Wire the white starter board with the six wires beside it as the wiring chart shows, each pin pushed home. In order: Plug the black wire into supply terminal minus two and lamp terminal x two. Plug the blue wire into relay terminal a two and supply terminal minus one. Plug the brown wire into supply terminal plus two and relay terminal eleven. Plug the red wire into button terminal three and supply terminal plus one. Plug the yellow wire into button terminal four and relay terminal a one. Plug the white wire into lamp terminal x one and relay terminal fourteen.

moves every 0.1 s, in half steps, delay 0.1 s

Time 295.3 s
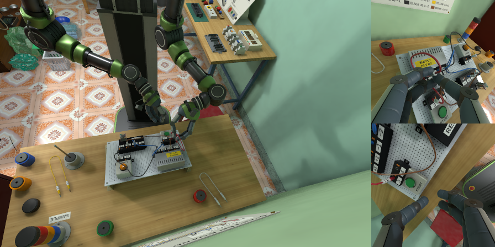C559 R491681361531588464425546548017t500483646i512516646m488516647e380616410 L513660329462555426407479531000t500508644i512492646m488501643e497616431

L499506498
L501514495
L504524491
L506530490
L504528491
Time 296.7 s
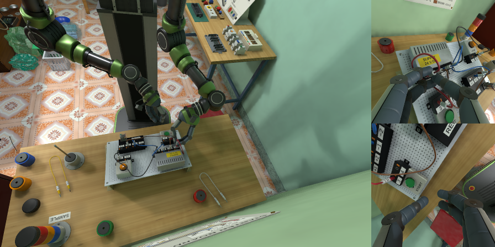C559 R491681361531588464425546548017t500483646i512516646m488516647e380616410 L514667327462555426407479531000t500506644i512491647m488501644e500617429

L500502500495502503500
L500502500497502502500
L499504498
L499504498
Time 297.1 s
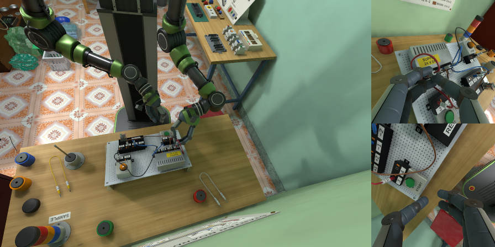C559 R491681361531588464425546548017t500483646i512516646m488516647e380617410 L513667327461553425408478532000t500506644i512491647m488501644e500617428

L499504498
L500504500
L500504500
L500504500
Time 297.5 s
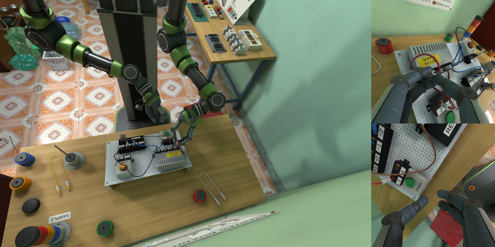C559 R491681361531588464425546548017t500483646i512516646m488516647e380616410 L513668326460553425408478533000t500506644i512491647m488501644e500617427

L502506499
L499506498
hold
hold
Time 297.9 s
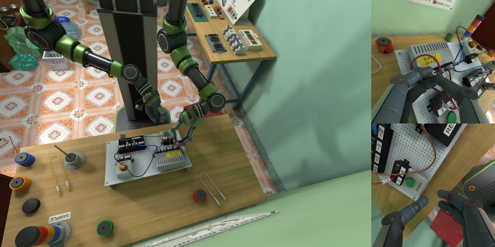C559 R491681361531588464425546548017t500483646i512516646m488516647e380616410 L514668326460553425408478533000t500506644i512491647m488501644e501618427

L500502500
hold
hold
hold
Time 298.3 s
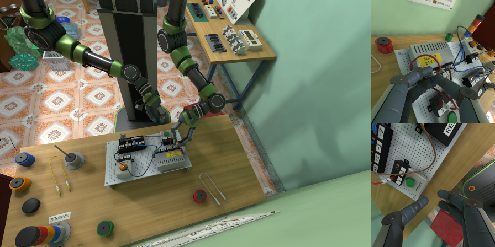C559 R491681361531588464425546548017t500483646i512516646m488516647e380616410 L514669326461553425408478533000t500506644i512491647m488501644e501618427

L499504498t500482490i500520491m500510495
L498506497t500474483i500526486m500516490
L498510497t500473482i500527485m500517489
L498512497
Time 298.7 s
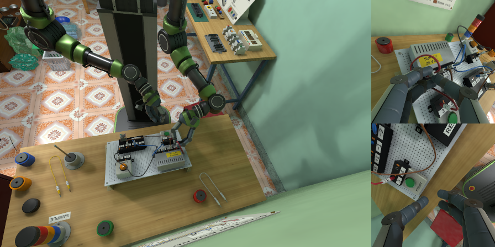C559 R491681361531588464425546548017t500483646i512516646m488516647e380617410 L514669326461553425408478533000t500506643i512491647m488501643e501618426

hold
L499508498
Lm500515491
hold
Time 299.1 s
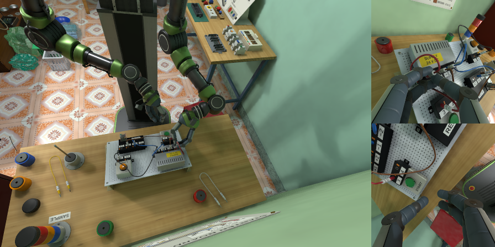C559 R491680361531588463425546548017t500483646i512516646m488516647e380616410 L514670325460553425408478533000t500505642i512491647m488502643e502618426

hold
L498508497
L499510494
L498514492
hold
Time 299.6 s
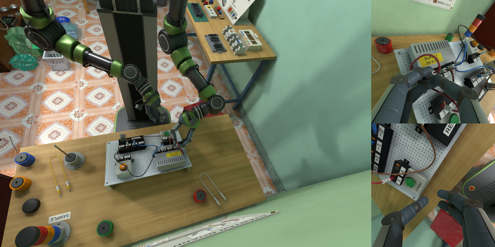C559 R491680361531588463425546548017t500483646i512516646m488516647e380616410 L514670325460553425408478533000t500505642i512491647m488502643e502618426

L499514494
hold
hold
L500510493
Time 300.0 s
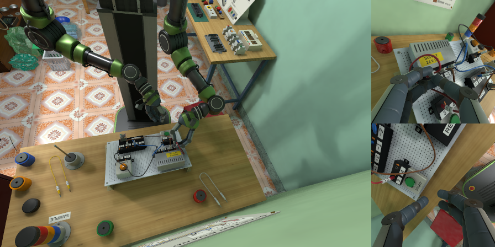C559 R491680361531588463425546548017t500483646i512516646m488516647e380616410 L513671325460552425408478533000t500505642i512491647m488502643e502618426

hold
hold
L502510492
L502512492
L503514489
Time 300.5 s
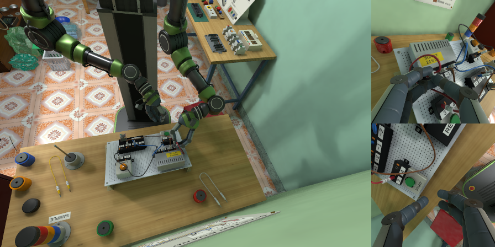C559 R491680361531588463425546547017t500483646i512516646m488516647e380616410 L513671325460552425408478533000t500505642i512491647m488502643e502618425

hold
L501514490
hold
hold
R496496489502506499500 L501504495
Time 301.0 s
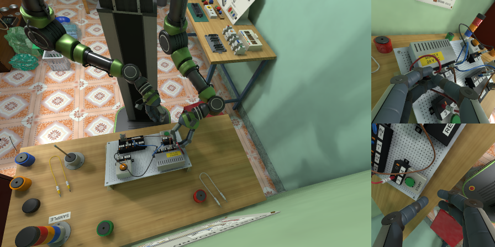C559 R491680361531588463425547547017t500483646i512516646m488516647e380616410 L514671325460552425408478533000t500505642i512492647m488502643e502618425

R489488477503512501500 L503498498t500482489i500519490m500508495
R477474456503522501500 L502496499t500499499i500505497m500493501
R462462439503530501500 L503496501t500511503i500494500m500483504
R443450427503534498500 L508492509t500512503i500492500m500483504
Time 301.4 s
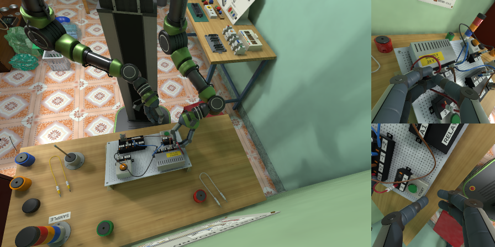C559 R489678357528588462429546554017t500483646i512516646m488516647e380617410 L514671325460553425408478533000t500506643i512491647m488499643e502618426

R427444422502536496500 L513482522t500513503i500492500
R414440420501534495500 L522456542497502499500t500507501i500495500
R407442424500532493500 L523432551494504497500t500502500i500499500
R402444427499532491500 L503410526484512493500t500499500
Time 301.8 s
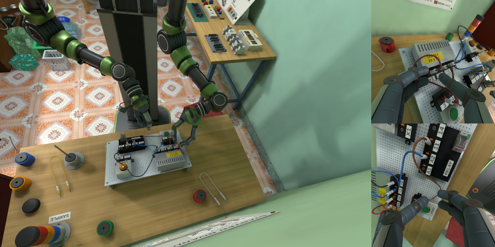C559 R477669344523588459442546567017t500483646i512516646m488516647e378615415 L517667329460553425408478533018t500519646i512483646m488485647e500618426

R398450428499534491500 L475400489476520491500t500498500
R395462427500536493500 L441404458472530491500
R395474427502540496500 L417414444473534493500
R394492434503544498500 L406428442475532494500
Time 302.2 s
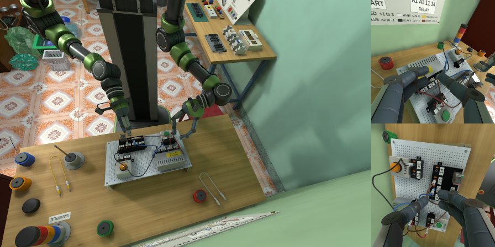C559 R460661332519588456458548577017t500483646i512516646m488516647e375613424 L512651328454545424412487546016t500517646i512484646m488484647e499617428

R395506443503546498500 L406438446476528495500
R400516456502544499500 L417448453480522498500
R406520467501540497500 L431458461483518498500
R421518479499534498500 L451470471488512500500
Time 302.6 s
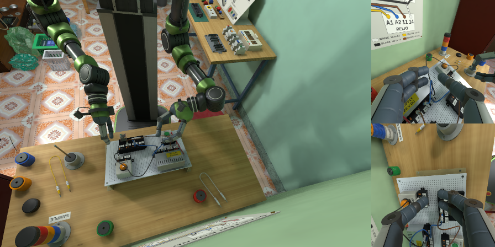C559 R443662323509589454480546586017t500483646i512516646m488516647e379613430 L497641319443538427420496560016t500517646i512484646m488484647e504618427

R434516485499528498500 L467478480490508499500
R452512493499520498500
R466508497499514498500 L494494497497502499500
hold
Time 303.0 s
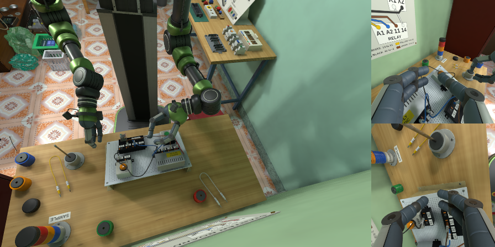C559 R432665320504588453494547588017t500483646i512516646m488516647e381613433 L491638316440534428423500564016t500517646i512484646m488484647e506618425

R491502501498504501500
hold
hold
hold
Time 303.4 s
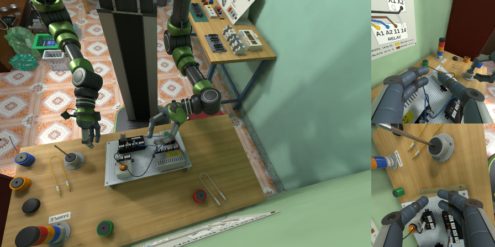C559 R430665320502588453496547588017t500483646i512516646m488516647e381612434 L491638315440535428423500564016t500517646i512484646m488484647e506618425

hold
Rt500497501i500503501m500502501
Rt500484505i500516505m500516504
Rt500465505i500536505m500534504
Rt500453501i500550500m500550500
Rt500458496m500540497
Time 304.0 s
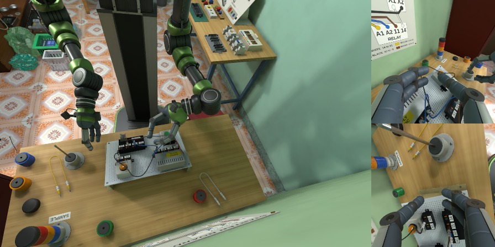C559 R430665320502588453496548588045t500468650i512531651m488530651e381612433 L491638315440535428423500564016t500517646i512484646m488484647e506618425

Rt500473494i500527494m500528494
Rt500487496m500513496
Ri500506498
hold
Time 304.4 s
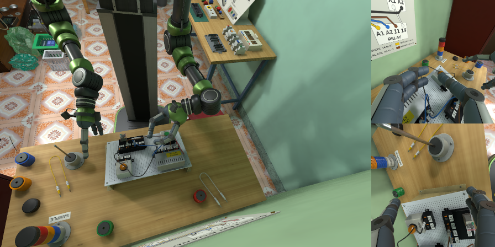C559 R430665320502588453496548588126t500427646i512571647m488571647e381612433 L491638315440535428423500564016t500517646i512484646m488484647e506618425

R498496501502504499500t500508500i500491500m500491500
R496494498502508496500t500512500i500488500m500488500
R494490490503516494500i500489500m500488500
R488486479506526490500t500510499i500489499m500489499
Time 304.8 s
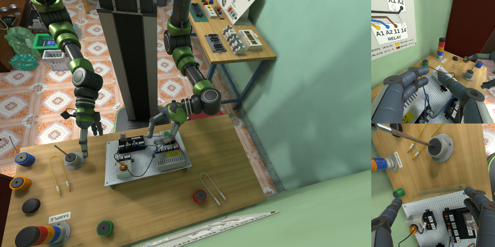C559 R430665320502588453499547588113t500434646i512564647m488564647e381612433 L491638315440535428423500564016t500517646i512484646m488484647e506618425

R484480468506534487500t500511500i500489500m500489500
R479478459509540483500t500511500i500489500m500488500
R474478448511542482500t500511500i500488500m500488500
R470480437513542479500t500511498i500488496m500488495
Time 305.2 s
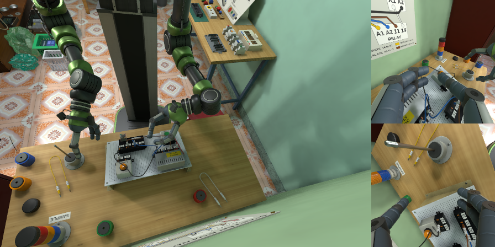C559 R427662315501590457519543589088t500446646i512552647m488551647e385614429 L491638315440535428423500564016t500517646i512484646m488484647e506618425

R463482424513542479500t500511495i500488492m500488491
R456486412514540476500t500512489i500487485m500487485
R446492404514540476500t500513485i500488487m500489488
R439502399514538473500t500512489i500489492m500489493
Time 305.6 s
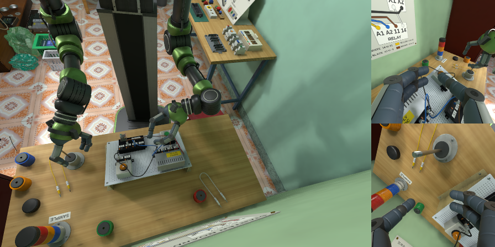C559 R421660302503593463544532584056t500461639i512534636m488534635e394617419 L491638315440535428423500564016t500517646i512484646m488484647e506618425

R436512403512538472500t500511493i500490497m500490497
R435522413512538472500t500510498i500489499m500489499
R440534429509538472500t500511499i500489499m500489499
R446544443509538472500i500495500m500495500
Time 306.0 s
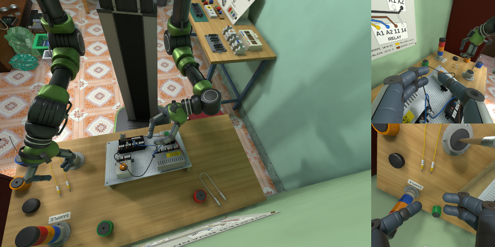C559 R411662286511594469566517574031t500474630i512522631m488522631e400619403 L491638315440535428423500564016t500517646i512484646m488484647e506618425

R452554461509538472500t500505500i500495500m500496500
R460560475509538472500t500502499i500499500
R463564489509538472500t500507496i500494497m500494497
R468564498508538470500t500503499i500498499m500498499
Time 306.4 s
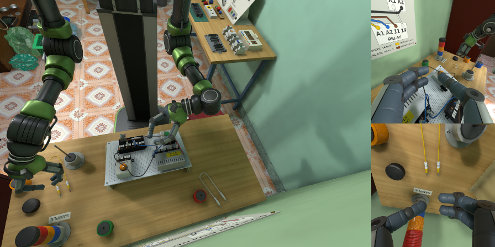C559 R403671279521593470581501558019t500481629i512517630m488517630e401618393 L491638315440535428423500564016t500517646i512484646m488484647e506618425

R471564505508536470500t500507497i500495498m500495498
R474562511506534471500t500499501i500500501m500500501
R477562511505530476500t500498503i500502502m500502502
R484564512503522482500t500497503
